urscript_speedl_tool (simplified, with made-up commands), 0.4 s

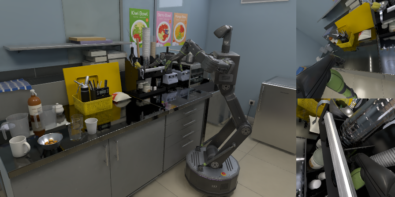R 52 499 2240, -2 99 13, -100 -3 2, 66, tips 15 -8 124, 15 102 125, 6 43 74, -10 40 66, -22 39 60. L 206 317 1562, 0 100 0, 99 0 -17, 96, tips 15 12 123, 21 -106 124, 4 -106 125, -13 -107 122, -28 -104 102. Base. Camera 707, 1 33 94, 100 -2 0

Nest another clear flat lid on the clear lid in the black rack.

right: speedl(in_tool([-0.021, 0.004, -0.171, 0.00, 0.00, 0.00]), a=5)
right: rq_move(80)
right: set_thumb([0.000, 0.000, 0.000])
right: set_index([0.000, 0.000, 0.000])
right: set_middle([0.000, 0.000, 0.000])
right: set_ring([0.000, 0.000, 0.000])
right: set_little([0.000, 0.000, 0.000])
left: speedl(in_tool([0.000, 0.000, 0.000, 0.00, 0.00, 0.00]), a=5)
left: rq_move(0)
left: set_thumb([0.000, 0.000, 0.000])
left: set_index([0.000, 0.000, 0.000])
left: set_middle([0.000, 0.000, 0.000])
left: set_ring([0.000, 0.000, 0.000])
left: set_little([0.000, 0.000, 0.000])
set_base([0.000, 0.000, 0.000])
